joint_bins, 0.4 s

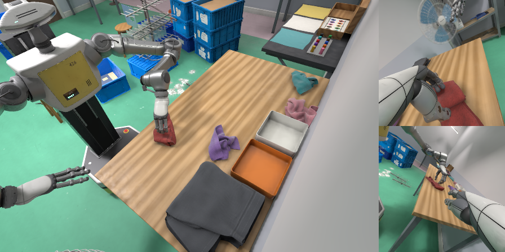R joints 45 99 -44 119 137 -47 -54, 509 -350 920, 7 20 -98, 32 92 21, 39, tips 30 105 101, 29 155 104, 5 166 110, -18 153 110. L joints 49 60 -52 130 59 -57 25, 568 121 857, 6 -8 -99, -59 80 -10, 49, tips 13 -19 134, 25 -83 135, 7 -84 135, -11 -84 132. Torso joints 603. Base. Camera 1083 -253 1601, -42 47 -78, 80 60 -7

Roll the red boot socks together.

128 128 128 128 128 128 128 97 128 128 128 128 128 128 128 128 128 128 128 128 129 127 128 127 128 128 128 151 127 132 128 128 124 128 128 124 128 128 124 128 128 128 128 128
